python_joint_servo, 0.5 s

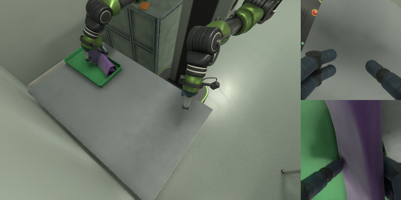R joints 4 -12 105 -9 -54 -166, 453 -259 30, 0 0 -100, -96 26 0, 16, tips 0 -18 145, 12 15 146, -12 15 147. L joints -9 -18 119 -23 -68 -144, 408 206 87, 0 0 -100, 91 42 0, 38, tips 0 28 146, 12 -27 147, -12 -27 146. Torso joints 705. Base. Camera 730 287 619, -39 -30 -87, -62 78 0
right.servo_j([0.064, -0.208, 1.837, -0.161, -0.943, -2.891])
right.gripper.move(0.016)
right.move_thumb(0.000, -0.018, 0.145)
right.move_index(0.012, 0.015, 0.146)
right.move_middle(-0.012, 0.015, 0.147)
left.servo_j([-0.166, -0.308, 2.082, -0.397, -1.193, -2.508])
left.gripper.move(0.038)
left.move_thumb(0.000, 0.028, 0.146)
left.move_index(0.012, -0.027, 0.147)
left.move_middle(-0.012, -0.027, 0.146)
torso.move(0.705)
base.move(0.000, 0.000, 0.000)

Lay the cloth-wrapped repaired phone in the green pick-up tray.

right.servo_j([0.075, -0.161, 1.856, -0.145, -1.006, -2.917])
right.gripper.move(0.018)
right.move_index(0.012, 0.018, 0.146)
right.move_middle(-0.012, 0.017, 0.147)
left.gripper.move(0.039)
